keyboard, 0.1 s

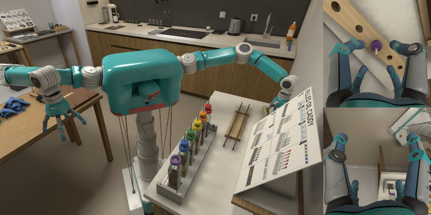R -393 487 585, 0 100 0, 95 0 32, 126, tips 0 -73 123, 72 0 123, 0 72 123, -72 0 123. L 649 673 881, -1 100 0, -96 -1 27, 65, tips 0 39 123, 39 0 123, 0 -39 123, -39 0 123. Base. Camera 1627, -1 57 82, 100 2 0

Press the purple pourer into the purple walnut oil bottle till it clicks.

L> d2 f1 w1 x1
